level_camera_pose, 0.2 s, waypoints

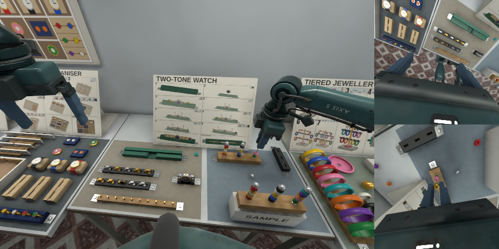R 263 385 357, 0 100 0, -23 0 -97, 15. L -300 203 257, 0 100 1, 99 0 11, 110. Base. Camera 492, 0 64 77, 100 0 0
R566596339500600500477500403015 L425551314500600501599500511110 B500500500

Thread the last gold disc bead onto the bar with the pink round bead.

R566600339500600500477500403010
